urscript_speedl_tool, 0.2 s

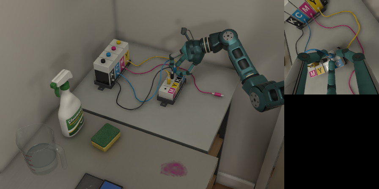R 113 1024 1194, -54 82 18, 84 53 13, 27, tips 0 -21 153, 19 11 153, -19 11 153. Base. Camera 1960, -2 70 71, 100 2 0

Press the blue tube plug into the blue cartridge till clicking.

speedl(in_tool([0.005, -0.011, -0.006, -0.66, -0.28, 0.00]), a=5)
rq_move(208)
set_thumb([0.000, 0.000, 0.000])
set_index([0.000, 0.000, 0.000])
set_middle([0.000, 0.000, 0.000])
set_base([0.000, 0.000, 0.00])
